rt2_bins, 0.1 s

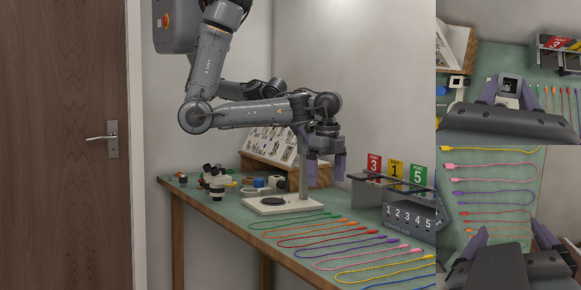R 270 -380 194, 0 0 -100, -96 -27 0, 94. L 427 40 244, 57 1 -82, 1 -100 0, 44. Base. Camera -492 -1664 528, 33 93 -16, 94 -33 0

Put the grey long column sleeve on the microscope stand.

0 128 128 128 128 128 128 0 128 128 123 128 128 128 163 128 128 128
